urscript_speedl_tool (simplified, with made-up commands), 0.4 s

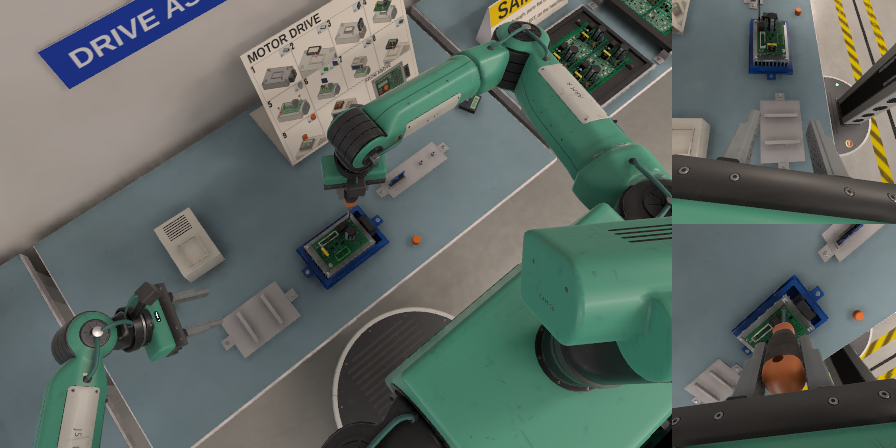R 36 855 379, 0 100 1, 99 0 13, 32. L -221 840 146, 64 68 34, 46 1 -89, 48. Base. Camera 1064, 1 94 34, 100 -1 0

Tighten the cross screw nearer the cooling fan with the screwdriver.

right: speedl(in_tool([0.000, 0.001, -0.017, 0.01, 0.00, -0.93]), a=5)
right: rq_move(226)
left: speedl(in_tool([0.000, -0.001, 0.000, 0.00, 0.00, 0.00]), a=5)
left: rq_move(143)
set_base([0.000, 0.000, 0.000])
